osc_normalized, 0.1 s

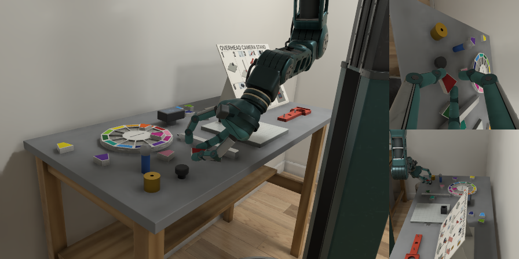R 274 158 66, 76 -2 -65, 34 -84 42, 33, tips 0 -27 153, 16 9 150, -24 14 153. Base. Camera 163 774 317, 18 -93 -32, -98 -20 5

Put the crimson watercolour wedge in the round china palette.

[0.097, -0.027, 0.046, -0.038, -0.005, -0.080, 0.76, 0.000, 0.000, 0.000, 0.000, 0.000, 0.000, 0.000, 0.000, 0.000, 0.000, 0.000, 0.000]
